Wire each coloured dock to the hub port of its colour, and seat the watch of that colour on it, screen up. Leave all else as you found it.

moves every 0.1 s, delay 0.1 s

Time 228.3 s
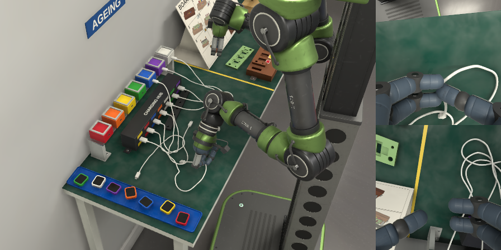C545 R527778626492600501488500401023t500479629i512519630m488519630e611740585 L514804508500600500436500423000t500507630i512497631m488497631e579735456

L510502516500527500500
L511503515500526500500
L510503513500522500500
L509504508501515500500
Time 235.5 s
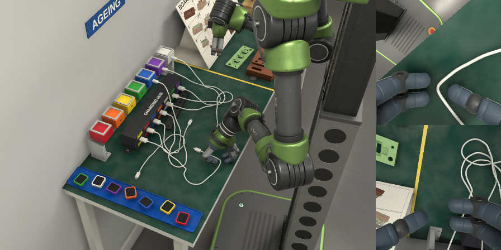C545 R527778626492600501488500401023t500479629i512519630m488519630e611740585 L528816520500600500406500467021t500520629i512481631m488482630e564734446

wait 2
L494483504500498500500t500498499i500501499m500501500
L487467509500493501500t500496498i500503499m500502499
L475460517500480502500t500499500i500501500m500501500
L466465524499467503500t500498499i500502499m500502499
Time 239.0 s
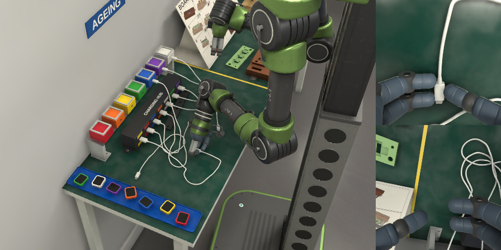C545 R527778626492600501488500401023t500479629i512519630m488519630e611740585 L509817532496600494452493412008t500514629i512489630m488490630e559743477

hold
hold
L499495501501500501500t500495498i500503499m500503499
L496489503503500502500
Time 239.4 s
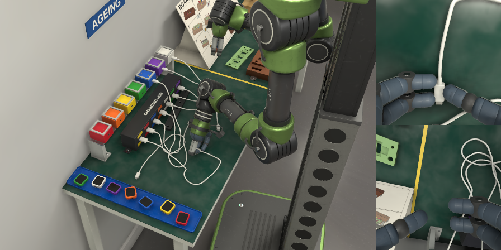C545 R527778626492600501488500401023t500479629i512519630m488519630e611740585 L509817532496600495452493412007t500513629i512489630m488490630e559743476

L490482506504501504500
L485477508505501506500i500504498
L477472512506501508500t500498499
L471469515507501509500t500499500m500504498
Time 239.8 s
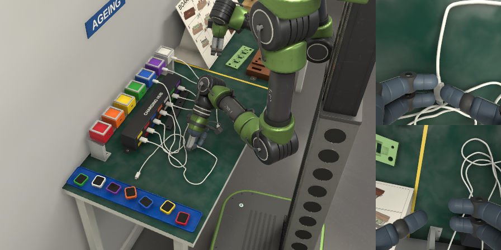C545 R527778626492600501488500401023t500479629i512519630m488519630e611740585 L505810535490600500452495413003t500510628i512492629m488490631e560743476

L466468518506501508500i500501500
L463470519505501505500
L462473519t500498500i500501500
L461476520502501500500m500505497
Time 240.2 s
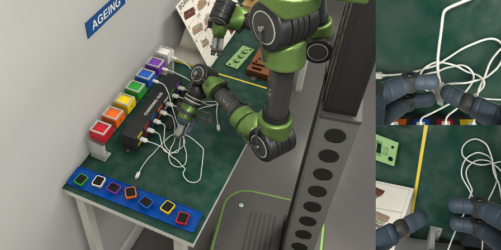C545 R527778626492600501488500401023t500479629i512519630m488519630e611740585 L492800541484599506451498413003t500511628i512492629m488490631e558743481

L460479520501501499500i500501500
L459481521500501498500
L458482521499500496500i500502500m500506497
L458484522498500494500t500497499
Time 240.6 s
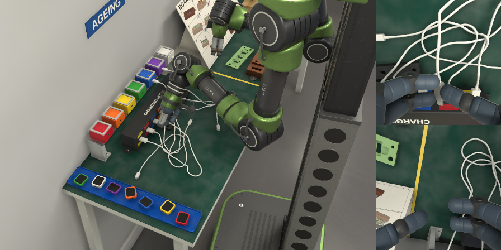C545 R527778626492600501488500401023t500479629i512519630m488519630e611740585 L479794548487599507450499413002t500511629i512493629m488490631e549743493

L464489519497500494500
L471494515497500495500
L478498512497500496500
L481499510496500496500
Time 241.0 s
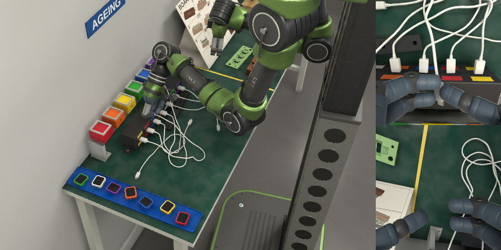C545 R527778626492600501488500401023t500479629i512519630m488519630e611740585 L468791554493600503450500413001t500510628i512494629m488490631e538741504

L482499510496500496500
L481499510496499496500t500498500m500507496
L481500510497499496500
L482500510497499496500
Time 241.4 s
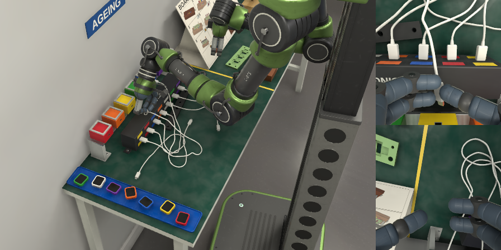C545 R527778626492600501488500401023t500479629i512519630m488519630e611740585 L462791557498600499451498413001t500510629i512494629m488490631e531737511

L487500507498500497500
hold
L499499500
hold
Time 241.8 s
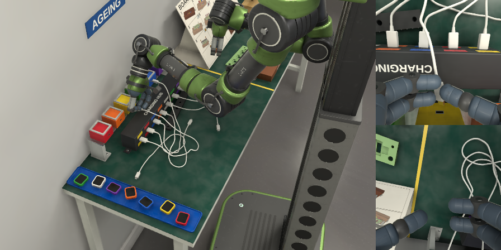C545 R527778626492600501488500401023t500479629i512519630m488519630e611740584 L458791559501600497451498413001t500510629i512494629m488490632e526735515

L501499499500500500500
hold
Lm500507494
hold
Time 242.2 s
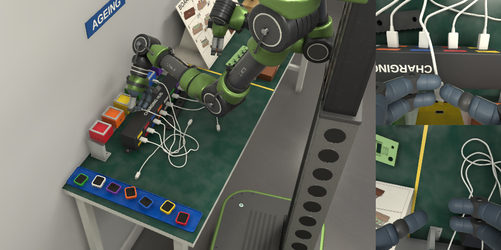C545 R527778626492600501488500401023t500479629i512519630m488519630e611740585 L458791559501600497451498413001t500510629i512494629m488490631e526735515

L501499499
hold
hold
hold
hold
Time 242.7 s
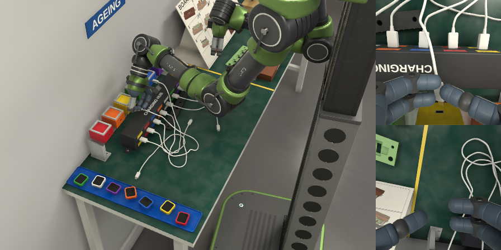C545 R527778626492600501488500401023t500479629i512519630m488519630e611740584 L458791559501600497451498413001t500510629i512494629m488490631e526735515

hold
hold
hold
hold
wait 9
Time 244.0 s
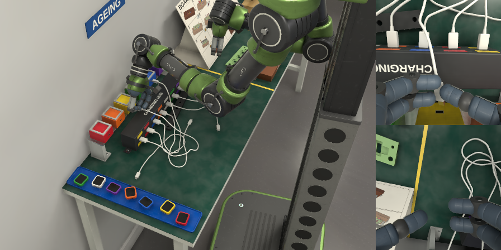C545 R527778626492600501488500401023t500479629i512519630m488519630e611740585 L458791559501600497451498413001t500510629i512494629m488490631e526735515

hold
hold
hold
hold
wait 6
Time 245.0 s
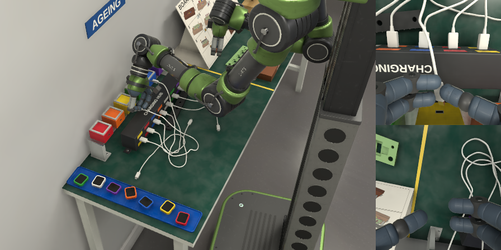C545 R527778626492600501488500401023t500479629i512519630m488519630e611740585 L458791559501600497451498413001t500510629i512494629m488490631e526735515

hold
hold
hold
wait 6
L506497489
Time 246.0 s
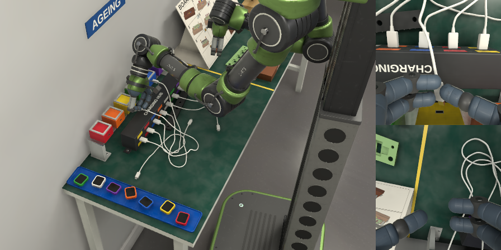C545 R527778626492600501488500401023t500479629i512519630m488519630e611740585 L458791559501600497451498413001t500510629i512494629m488490631e526735515

L512495477
L516496462501499499500
L517498453503497498500
L515501448504496496500
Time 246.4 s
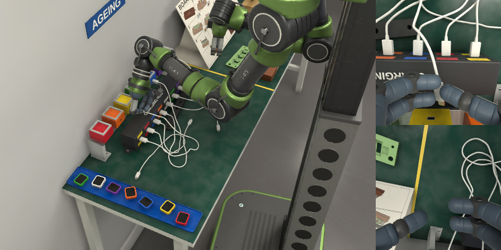C545 R527778626492600501488500401023t500479629i512519630m488519630e611740584 L462790550502600498452499412001t500510629i512494629m488490631e532738507

L513503446505496496500t500499500m500506496
L511505445505495496500
L511506445506495495500
L514508446506494495500
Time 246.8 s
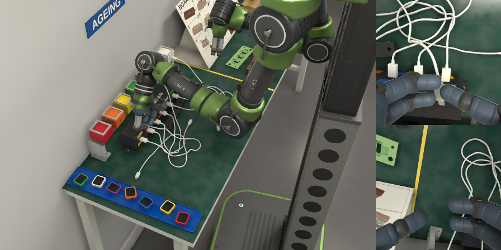C545 R527778626492600501488500401023t500479629i512519630m488519630e611740584 L466792532507600505457507410002t500511630i512494629m488490631e540742496

L517511448507494495500
L522515452507494496500
L526519455507494496500
L529522459507494496500
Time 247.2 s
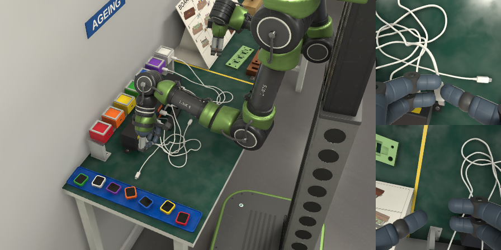C545 R527778626492600501488500401023t500479629i512519630m488519630e611740585 L471795517512599513463516409002t500511630i512494629m488490631e550744488

L532525462506495496500
L534527465506495496500
L534528467505495496500
L531528471505496497500
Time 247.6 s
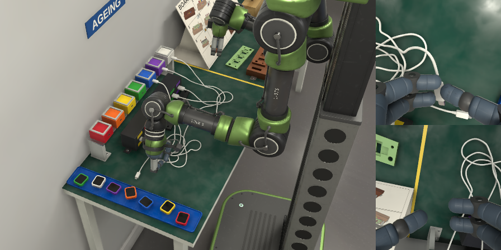C545 R527778626492600501488500401023t500479629i512519630m488519630e611740585 L483805503516596522470526408002t500511630i512494629m488490631e562743483

L528528476504496498500
L522526483
L516522489m500505497
L510514494494500502500t500499500m500502499
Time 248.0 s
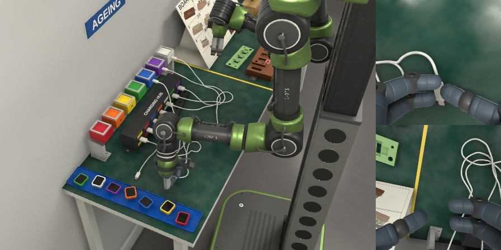C545 R527778626492600501488500401023t500479629i512519630m488519630e611740585 L491814497517595526474530408002t500511630i512494629m488490631e570742483

L504506497489500504500t500501500i500499500m500499500
L502501499489500503500t500502500i500497500m500498500
L501500500493500502500t500504500i500496500m500496500
Lt500505500i500495500m500495500
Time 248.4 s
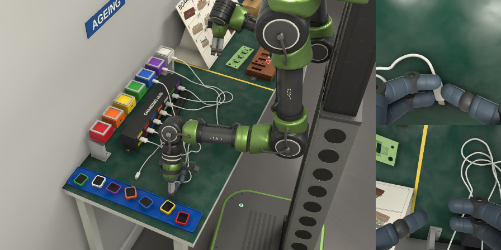C545 R527778626492600501488500401023t500479629i512519630m488519630e611740585 L492816496514598517473520406004t500512630i512493629m488489631e571742481

Lt500508500i500490501m500492500
Li500491501m500494499
Li500492501
hold
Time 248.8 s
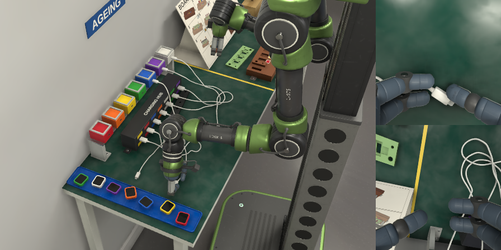C545 R527778626492600501488500401023t500479629i512519630m488519630e611740585 L492816496513598515473518405019t500519630i512484630m488482631e571742481

hold
Lt500501500
hold
Lt500501500
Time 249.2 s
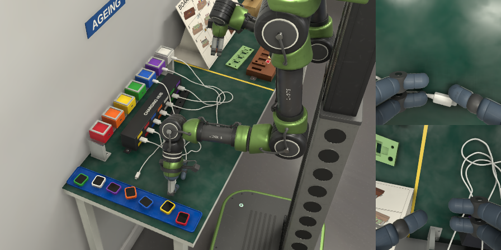C545 R527778626492600501488500401023t500479629i512519630m488519630e611740585 L492816496513598515473518405022t500520630i512481630m488481630e571742481

hold
Lt500501500
hold
R501495500e500495500 L501495500e500495500
R501487499e500487500 L501487500e500487500
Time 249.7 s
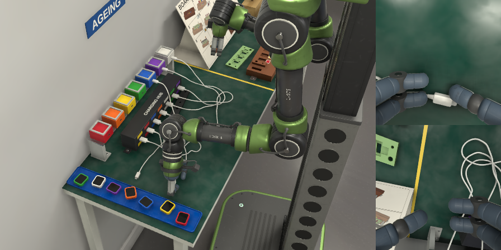C545 R527778626492600501488500401023t500479629i512519630m488519630e611739585 L492816496514598515473518405023t500521629i512481630m488481630e571742481

R501478499e500479500 L501478500e500479500
R501472500e499475500 L501472500t500499500e500474500
R501471500e499473500 L501471499e500473500
R501475500e500473500 L501475499e499473500
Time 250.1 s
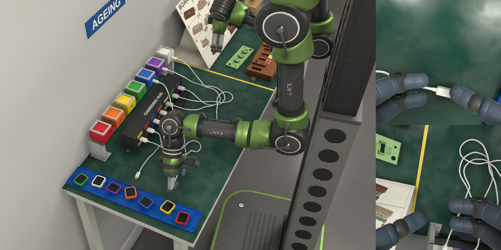C545 R527770626492600501488500401023t500479629i512519630m488519630e611732585 L492808496514598515473518405023t500521629i512481630m488481630e571734481

R500483500e500481500 L500483500e499481500
L500492500
hold
R501499500
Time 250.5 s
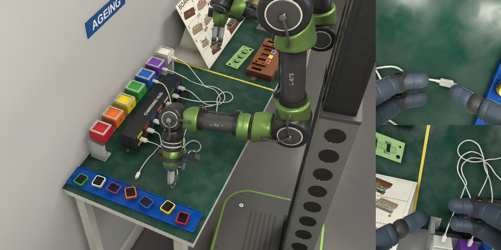C545 R527765626492600501488500401023t500479629i512519630m488519630e611727585 L492803496514598515473518405022t500520629i512481630m488481630e571730481

hold
hold
R501508483500492500500 L499486495
R501517466501482499500t500503499i500498500m500498500 L497471489500500501500
R501527449501470499500t500502500 L495455484497503506500
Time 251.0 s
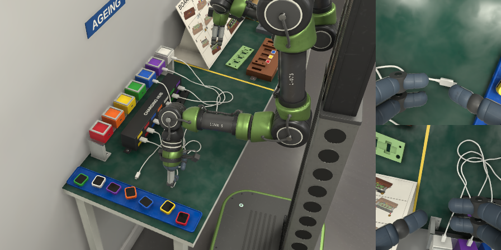C545 R527766623492600501492500400023t500479629i512519630m488519630e614726586 L492801495514598515473518405022t500520629i512481630m488481630e571730481

R502531442502462499500t500503499 L495446481493507512500
R502532440502457499500t500499500i500500501m500500501 L495443481491510516500
R502531441502455499500t500502499i500498499m500498499 L496448482490511517500
R501530443502454499500t500500501i500499500m500499500 L497464488493508513500
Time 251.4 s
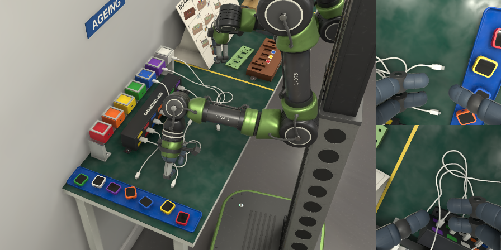C545 R527776605494600501534503406019t500481629i512518631m488518631e623723597 L489784489502600508464508407022t500520629i512481630m488481630e579728479

R501529444502453499500 L498481494
R501529445502453500500
R500529444501453500500
R500530442501453501500
